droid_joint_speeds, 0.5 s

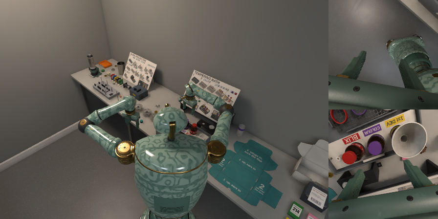R joints 111 29 -87 81 -125 121 63, 569 -159 1017, 0 0 -100, 78 62 0, 81. L joints 109 60 -77 126 152 -129 -90, 398 249 1028, -1 -1 -100, -40 -92 1, 68. Torso joints 255. Base. Camera -565 47 2008, 76 -1 -65, -1 -100 0

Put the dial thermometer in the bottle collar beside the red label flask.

[-0.12, 0.72, 0.03, 0.51, -0.04, -0.04, 0.25, 0.27, 0.00, 0.00, 0.00, 0.00, 0.00, 0.00, 0.00, 0.38, 0.000, 0.000, 0.000, 0.000]
